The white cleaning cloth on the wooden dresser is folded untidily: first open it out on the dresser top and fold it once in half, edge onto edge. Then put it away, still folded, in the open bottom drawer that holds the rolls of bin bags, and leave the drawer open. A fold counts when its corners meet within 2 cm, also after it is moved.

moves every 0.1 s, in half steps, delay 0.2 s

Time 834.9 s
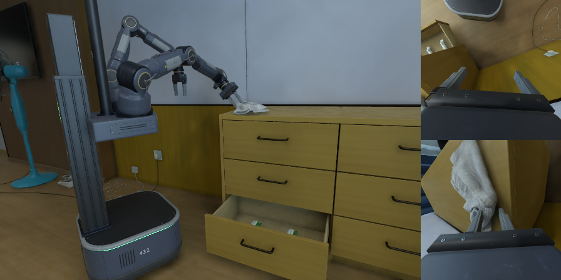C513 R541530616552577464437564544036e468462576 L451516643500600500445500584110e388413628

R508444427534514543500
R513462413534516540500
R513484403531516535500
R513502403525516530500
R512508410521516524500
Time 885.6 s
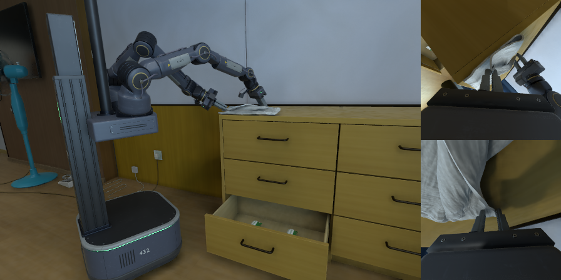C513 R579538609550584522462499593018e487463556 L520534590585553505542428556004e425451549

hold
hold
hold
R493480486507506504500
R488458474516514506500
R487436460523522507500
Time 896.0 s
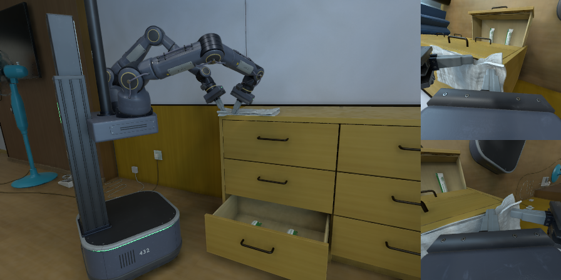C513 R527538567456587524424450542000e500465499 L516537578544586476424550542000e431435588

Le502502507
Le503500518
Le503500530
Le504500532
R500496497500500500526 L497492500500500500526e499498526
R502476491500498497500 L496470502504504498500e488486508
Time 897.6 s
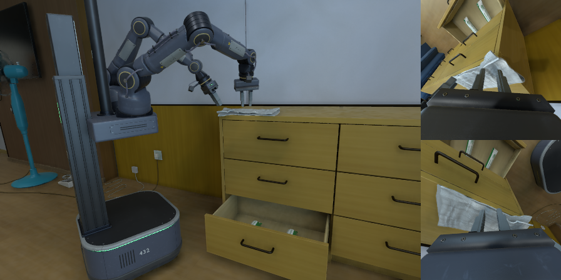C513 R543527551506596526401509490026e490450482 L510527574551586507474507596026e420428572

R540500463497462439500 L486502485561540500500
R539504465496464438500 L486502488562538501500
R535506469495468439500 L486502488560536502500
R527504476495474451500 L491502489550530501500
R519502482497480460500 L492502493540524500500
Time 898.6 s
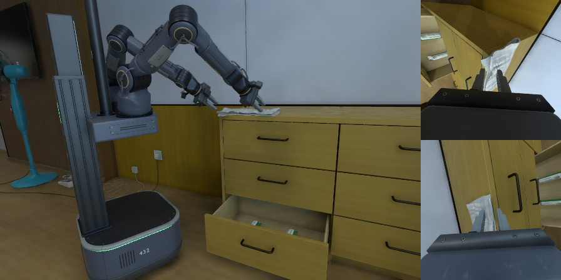C513 R560529537564564543462574445026e478450463 L506528567566562543529427562026e404446532

hold
L497498500
R498498499
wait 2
Le505494507
Le509486514
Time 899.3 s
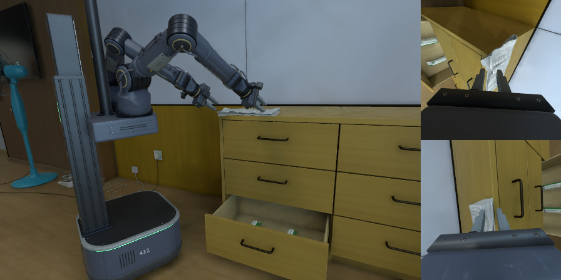C513 R561529536567560544469577444026e478458457 L505528567567559544531423556026e402450529

Le513480519
Le516480522
Le516480524
R499500502503498500492 L499502502503498500492e517488520
R503506505511494496500 L503508508510492501500
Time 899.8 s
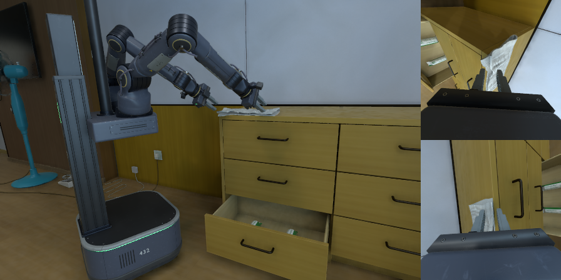C513 R561529536567560544469577444026e478458457 L505528567567559544531423556026e404446533

R508514507521490494500 L509514511518488500500
R510518506528486492500 L512522513524484500500
R511516509531486492500 L511522515524482500500e532552494
R509516511529486494500 L508518515521484500500e536540505
R508516509528486492500 L505512512517488499500e532530509
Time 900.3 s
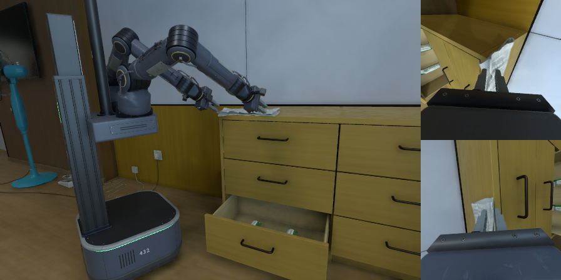C513 R563532537566551556475584452018e477468452 L507531569563554556527417549018e409451533

R508514507525488493500 L503506505508494499500
R506512508519490493500 L500502503
R508502518511496496500 L502500507
R510500522 L502500513
R510498522500500500500 L504500511
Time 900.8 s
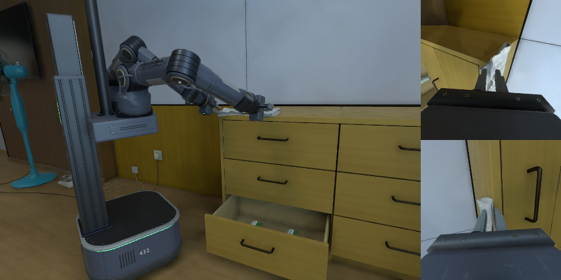C513 R566537539561532573485595471018e478484449 L509535571557546568523412541018e415457535

R505498515 L503500508
hold
R499496502 L499500504
R499490502 L500498506
R500488503 L502498510
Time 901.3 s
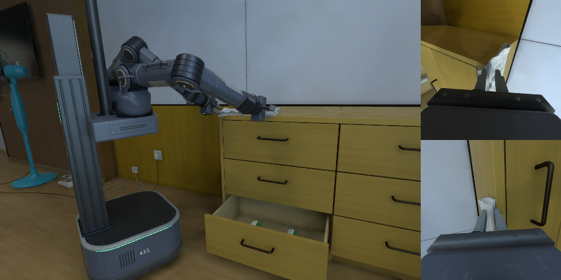C513 R568537544560530574485595473018e480486452 L511535573557546568523412541018e417458535

R500486503 L505498512
R500488506 L504498514
R501490508 L504496511
R502494510 L504494511
R503496508 L504492511
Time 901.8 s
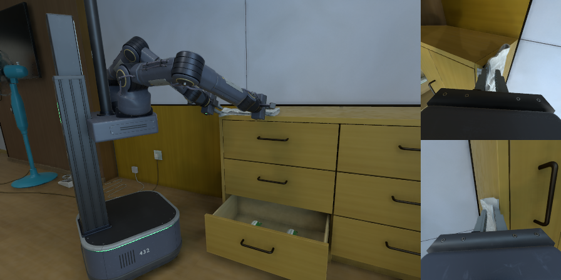C513 R569535544560531574485595473018e481484453 L512535576557546568523412541018e418458536

R502498507 L502494510
R500498506 L500496506
hold
R497496500
hold
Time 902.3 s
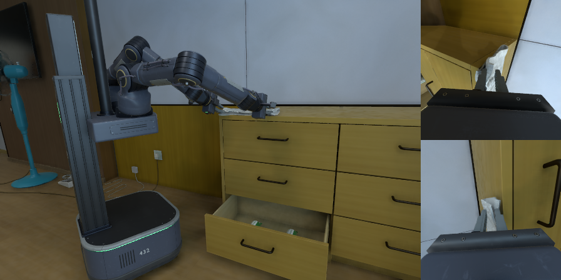C513 R570534546560531574485595473018e482484454 L513534578557547568523412541018e419457538

hold
hold
R502498501500500500482 L500494503495500503510
R505500504 L500490506485500508500
L502494507475500513500
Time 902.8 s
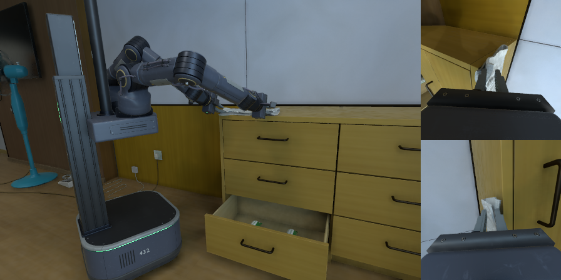C513 R570534546560531574485595473018e482484454 L513534578557547567523412542018e419457538

L500500506470500516500
L500502503469500518500
L497502503467500519500
L499504504466500518500
L500504503467500516500
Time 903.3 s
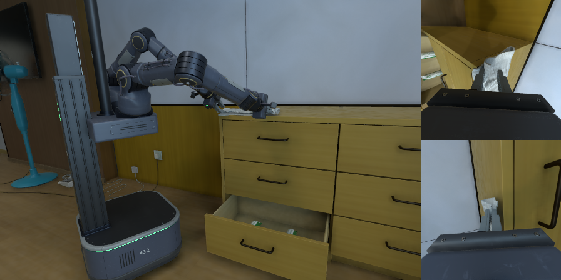C513 R571534547560531574485595473003e483484455 L514534579549569554534428561028e423445552

L499504502467500516500
L499504502466500518500
L499504502466500518500
L497504500467500519500
L497504500470500516500
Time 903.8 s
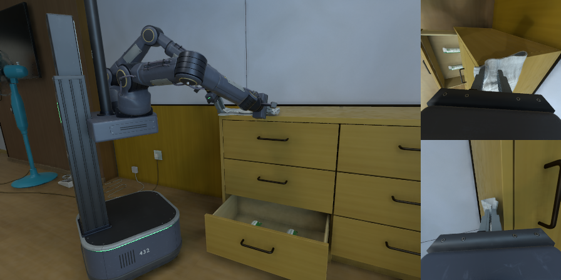C513 R571534547560531574485595473003e483484455 L514535580536588529543456579028e430438575

L499504502474500515500
L497500500485500508500
hold
hold
hold
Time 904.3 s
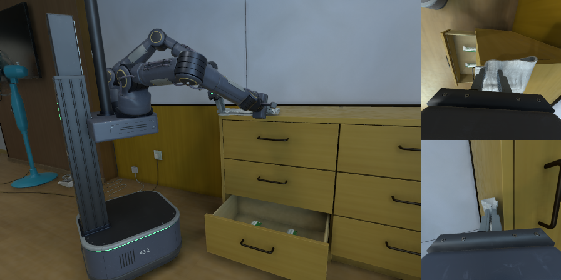C513 R571534547560531574485595473003e483484455 L514536580525596510547479586028e434439592

L497500500500500500472
L495500496
L492500491
L491500486
L492500491
L494498495
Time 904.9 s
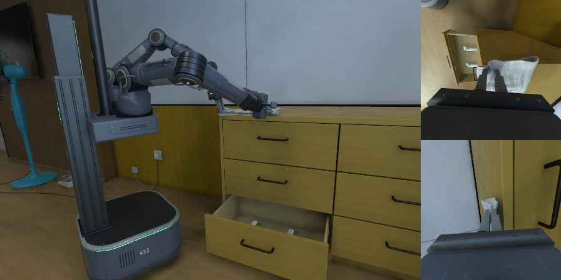C513 R571534547560531574485595473003e483484455 L513537579525596510547479586008e434439591

L496498499
hold
hold
R500488500498502499500 L499490502505500494500
R503478503496504499500 L497476503511502488500
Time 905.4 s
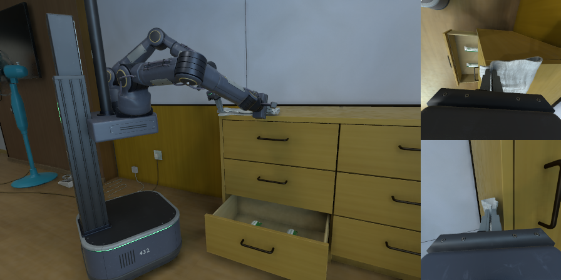C513 R571534547560531574485595473003e483484455 L513537577525596510547479586003e433439590

R505462507494506500500 L499460504519502482500
R508450512492510501500 L502448510527504476500
R514440515489512501500 L507436517531504471500
R518430521489512501500 L510424525533506468500
R522424530489512501500 L515420534535506469500
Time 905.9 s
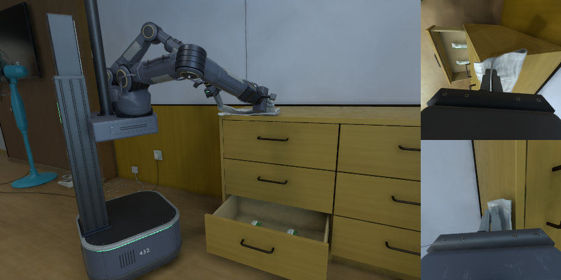C513 R573526548565534568483594469003e483479456 L513528579539589523544459580003e428433583

R527424536489512501500 L523418541535506469500
R527426542490510499500 L526420546531506474500
R527432545492506501500 L524426548527506478500
R525444541493506502500 L523438544520504483500
R522450535494504500500 L521450540513504488500
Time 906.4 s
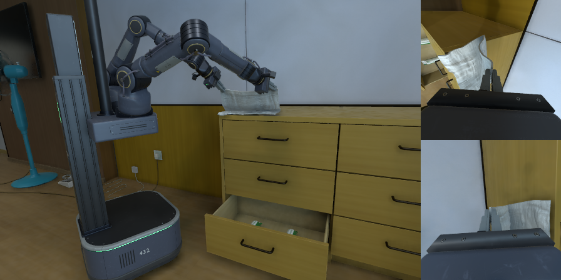C513 R580508557570541558479590462003e487459468 L519507589562566543534429561003e417427568

R518460531494504500500 L520458538511502491500
R521456534e484426619 L521460540509502492500
R524458537494502500500e485446617 L524460542509502492500
R524462539494502500500 L526460546509502492500
R529460549496504502500 L531458553511500494500
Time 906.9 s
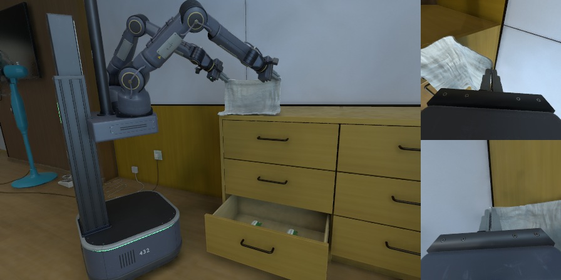C513 R586495567572543555478589459003e485436495 L525495599569555548528419552003e416426567

R534460556496502502500 L532458560510500495500
R531464559 L532464560507500495500
R528472551 L528472553507500495500
R519480536 L521480537
R511486523499502502500 L513486525
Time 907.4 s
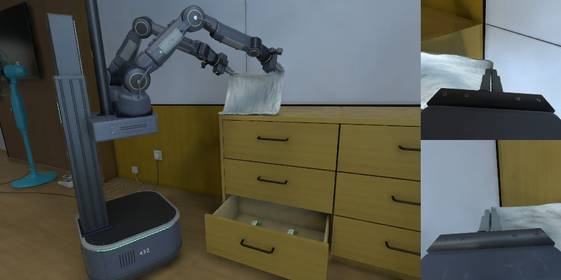C513 R595486581571546553476587456003e483432523 L534486614571548552525414545003e420427574

R504494511 L504492514
hold
hold
hold
hold
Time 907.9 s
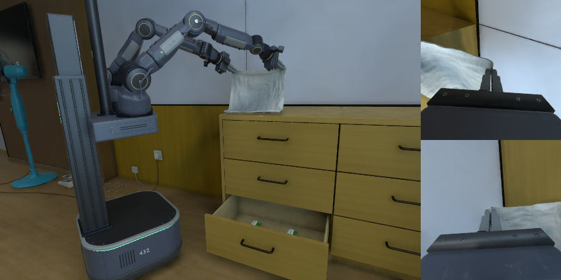C513 R597484585572547552475586456003e483435532 L537484619571547552524413544003e422428578

hold
hold
hold
hold
hold
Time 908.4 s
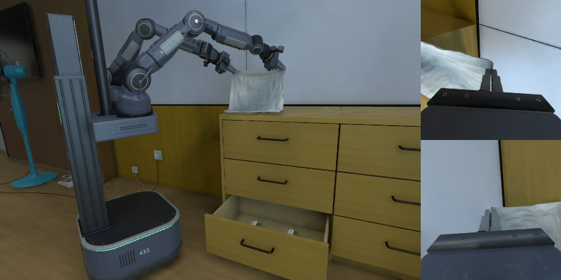C513 R597484585572547552475586456003e483435532 L537484619571547552524413544003e422428578

hold
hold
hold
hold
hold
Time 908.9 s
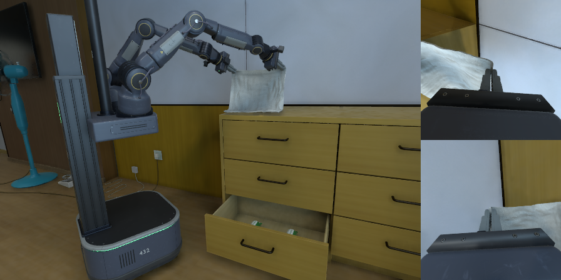C513 R597484585572547552475586456003e483435532 L537484619571547552524414544003e422428578

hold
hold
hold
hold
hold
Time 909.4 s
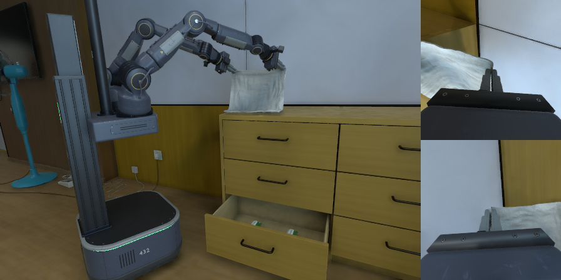C513 R597484585572547552475586456003e483435532 L537484619571547552524414544003e422428578

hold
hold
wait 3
R496508502 L497508500
R496520505 L494520500
R496536505 L493536499
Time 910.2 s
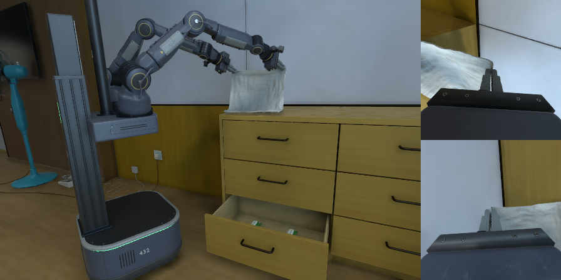C513 R597484585572547552475586456003e483435532 L537484619571547552524414544003e422428578

R497546503 L493546496
R494558500 L490560494
R491566498 L487566491
R485572490 L482570484
R483570480 L482568479
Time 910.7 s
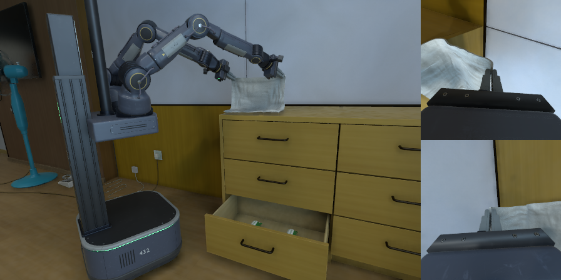C513 R597496586572547552475586456003e486438530 L535496618571547552524414544003e424432572

R480560472501498498500 L481560473501500498500
R478552470503498497500 L481552473504500498500
R477546469 L478548467505500497500
R475544468505498497500 L478548465505500497500
R475540468508498497500 L476546463505500497500
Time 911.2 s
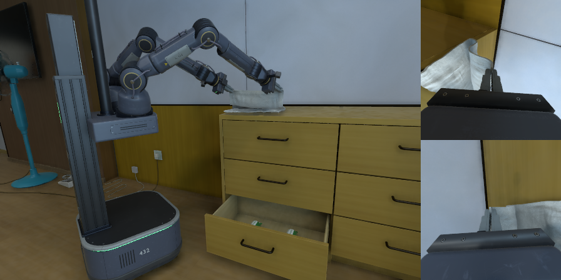C513 R593514579572546552476587457003e495449508 L531513611572545553524413542003e426445556

R481534467508500497500 L478538467505500497500
R483528474505500497500 L481532473
R487520481 L487522481503500497500
R491512489501500498500 L489514488
R493504496
